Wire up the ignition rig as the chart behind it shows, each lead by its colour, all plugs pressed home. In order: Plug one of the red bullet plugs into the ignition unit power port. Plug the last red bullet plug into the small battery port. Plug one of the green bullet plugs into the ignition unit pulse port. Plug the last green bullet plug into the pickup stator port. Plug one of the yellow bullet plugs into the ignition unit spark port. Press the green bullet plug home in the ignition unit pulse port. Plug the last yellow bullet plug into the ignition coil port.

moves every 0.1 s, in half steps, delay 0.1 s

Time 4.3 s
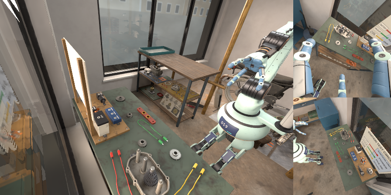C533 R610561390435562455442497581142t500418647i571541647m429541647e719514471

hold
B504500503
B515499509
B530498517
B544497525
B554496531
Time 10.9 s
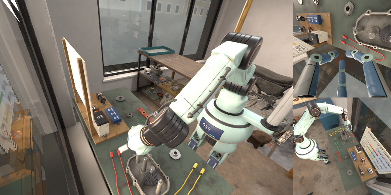C533 R493616334461582542510549413022t500481647i517510646m483510646e576526364

R449572496536470477500
R453572501530474480500
R459566506523478484500
R473552510515486490500
R486532508
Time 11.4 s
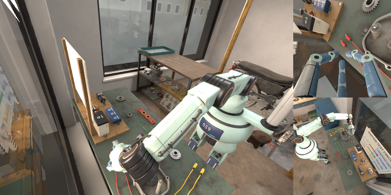C533 R481634334465575556540566436023t500481647i517510646m483510646e565559356

R495512504
R499504502
hold
hold
R490518513
R479536527502500501500
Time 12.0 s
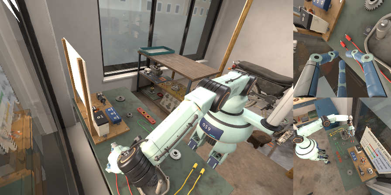C533 R480637335464575556540567437023t500481647i517510646m483510646e564564356

R474548536
R474550536
R478544534
R483532525
R488526521
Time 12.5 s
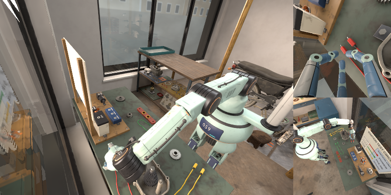C533 R474649343464574557540567438023t500481647i517510646m483510646e560572359

R493524517t500505500i496498500m504498500
R498516508
R499508502t500505500i496498500m504498500
R500506500t500505500i496499501m504499501
R500506500t500505500i501502501m499502501
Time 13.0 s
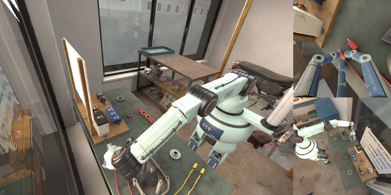C533 R472653347464574557540567438014t500486647i513506646m487506646e559575361

Rt500505500
Rt500505500i501503500m499503500
Rt500502499i496500499m504500499
Rt500507496i489495495m511495495
R500502500t500504497i491497497m508497497
R500496500t500505497m508497497
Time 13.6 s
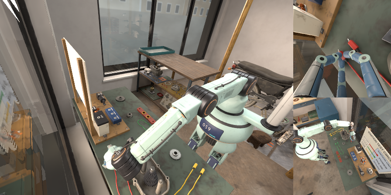C533 R472653347463574557540567438007t500491646i512505646m488505646e559575361

R500484500t500505497i491497496m509497496
R500474500i489496495m511496495
R501468498t500504498i488495494m512496494
R501468498i487495493m513495493
R500480500t500505497i486495492m514495492
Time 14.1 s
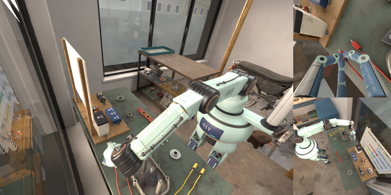C533 R472648347464574557540567438005t500494645i512504646m489505646e559570361

R500492500i484495491m515494491
Rt500506497i483494491m516494491
Ri482494490m517494490
R502496501t500507497i481493489m518493490
R502480501499500497500m519493489
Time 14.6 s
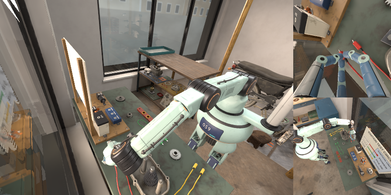C533 R472646347464574557540567438004t500495644i512504646m489504646e559568361

R505456503496502495500i480494488
R515424506487508490500
R525400508478514482500
R537390512469518477500t500505497m519494489
R545394517463520476500
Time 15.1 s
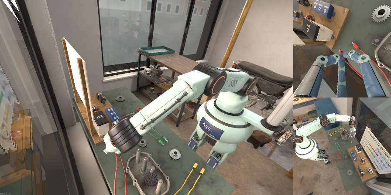C533 R477628348475583549541555428003t500495644i511505646m489504646e560553364

R556398523458524477500
R562408529455528478500i480494488m520494488
R564428537453530482500
R561446547451534485500i480495488
R548468561452536491500
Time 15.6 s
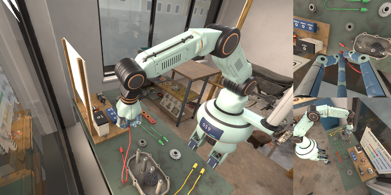C533 R493605355499599515527515405003t500495644i511505646m489505646e567522381

R533490570454538496500
R514508580456540500500m520495489
R496522586460542502500t500504498
R478532589464546507500
R465538591466548510500
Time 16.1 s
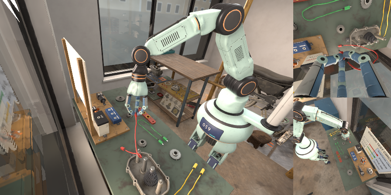C533 R497606374498597475491475404003t500495644i511505646m489505646e575506402

R454540591470548512500i479496488
R445542590474546513500
R437544588479546513500t500503498
R434546584481546512500
R430546580484544512500
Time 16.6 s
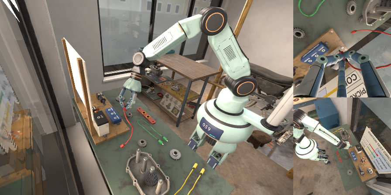C533 R481617398472586458456450426004t500495644i511505646m489505646e569509417

R429546570489538510500t500503499
R431550559492534509500m520495488
R440550546493528508500
R460540525495516504500i478496487
R476528509t500502499
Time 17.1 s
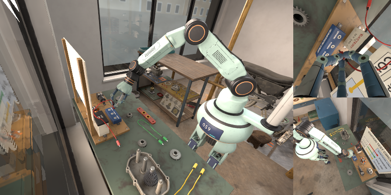C533 R464630415454580462440440447004t500495644i511505646m489505646e559522426

R491514499
Rm521495488
R499500497
R498500499
hold
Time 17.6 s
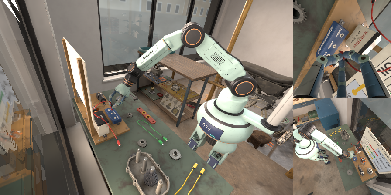C533 R462632415453580462440440448004t500495644i511505646m489505646e556525427

Rt500501499
hold
hold
R501510505499500502500
R502520508498500503500
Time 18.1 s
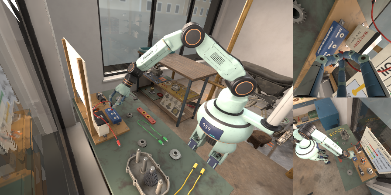C533 R462633415453579462440439448004t500494644i511505646m489505646e556526427

R500522507
R499520502
R500516500
R501510498
R500508500
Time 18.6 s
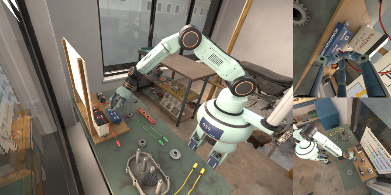C533 R462638416452579461441438448004t500494644i511505646m489505646e555529428

R500508500m522496487
R500506500
hold
R500502500
hold
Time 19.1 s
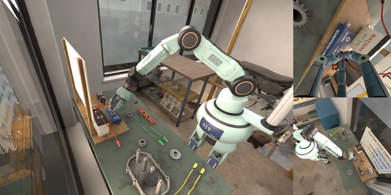C533 R462639416452579461441438448004t500494644i511505646m489505645e554530428

hold
hold
R500506500500492500500t500503499i473493482m526493483
R499510502500484500500t500507496i469490477m530490478
R497512505500474500500m530490477
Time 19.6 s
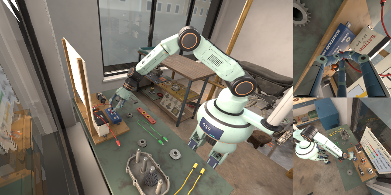C533 R462640416453578459443438446003t500495644i511505646m489505645e554530429

R497510505501468498500i470491479m529491480
R497512505501470498500t500506498m529491480
R498512503500478500500t500505498
R500512500498498499500
R502512497499520497500i470491478
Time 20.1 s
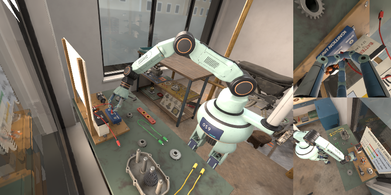C533 R462641417463578450457438435002t500496644i511505645m490505645e551537433

R504512493501532498500
R504512493501536498500t500504498i469492478
R504512493501534498500
R501514494501528498500t500503498
R500514496501518498500m529491479
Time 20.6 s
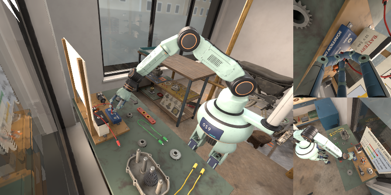C533 R462641416451578461440438450002t500497644i511505645m490506645e553531429

Rt500503499
Rt500502499
hold
hold
R497512501501484498500i469492478m530491479
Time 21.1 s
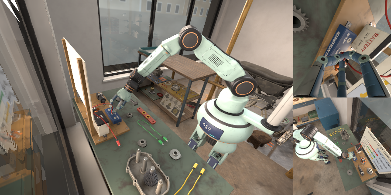C533 R463641416449578464437438453002t500497643i511505645m490506645e554529427

R496512502501470498500
R495512504501464498500
R495512504501462498500
R495514504501468498500
R496514502501478498500
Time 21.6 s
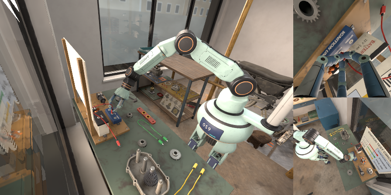C533 R462641417461578452453438437003t500497643i511506645m490506645e552535431

R499512497501498498500
R500512496500520500500
R504512493500532500500
R504512493501536498500
R503512495501534498500
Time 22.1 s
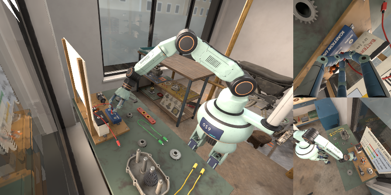C533 R462641417456578456447437443002t500497643i511506645m490506645e552534431

R503512495501528498500
R502510497501518498500
Rm531492479
hold
hold
R498502499501492498500t500501500i483494491m516494491
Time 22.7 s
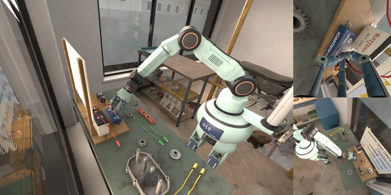C533 R462642416449578464438438453003t500497643i511506645m490506645e554530427

R496498500502486497500t500499500i499500500m501500500
R497498501502488497500t500498500i502501500m498501500
Rt500496500i503503500m497503500
R500498500t500496500i503502499m497503500
R498494499m498502500
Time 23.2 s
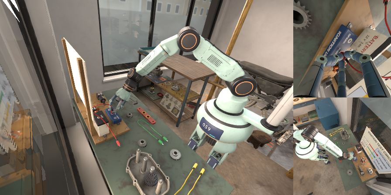C533 R462641416453579461440439448008t500494644i514507646m487506645e553531428

R497490498i500501500
R493490496t500494501m501500500
R491486495t500492502i500500501m500500501
R492486493t500493502i500500501
R495490497t500495502
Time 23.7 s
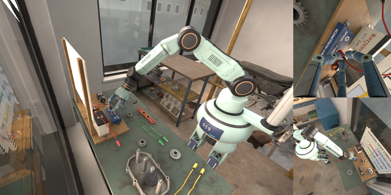C533 R461639415453579461440439448015t500487645i515509646m486508645e554530428

Rt500497501
hold
Rt500504500i496498500m504498500
hold
Rt500505500i496498500m504498500
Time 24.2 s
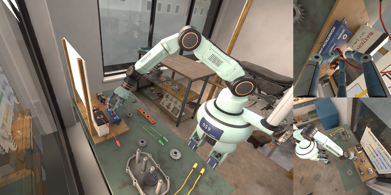C533 R460637415453579461440439448018t500482647i515508647m486508646e554530427

Rt500499500i496498500m504498500
Ri496497500m504498500
Ri500500499m504498500
Rm504497500
Rt500507497i492496496m506496496
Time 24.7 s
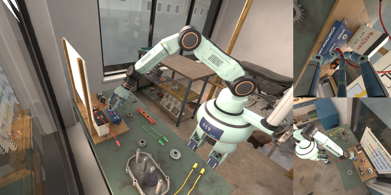C533 R460637415453579461440439448010t500483647i510506647m491505647e554530427

Rt500516492i480489488m517490487
Rt500520489i475486483m522488482
Rt500517491i477487484m521489484
hold
hold
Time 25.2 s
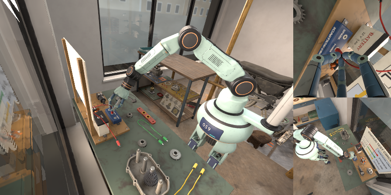C533 R460637415453580461440439448004t500487645i509504646m492503645e554530427

R498500499
R498502499t500517491i476487483m522489483
Rt500520489i474486480m525487480
R500506500t500522487i471484477m528486477
R502510501t500523486i470484475m529485475
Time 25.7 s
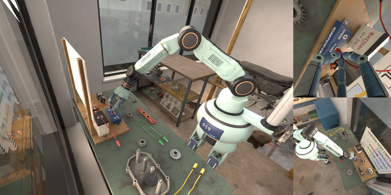C533 R460637415453580462440439448004t500487645i509504645m492503645e554530427

R502514501
R502516501i470483475
R503518502
R503518502498500499500
R503518502
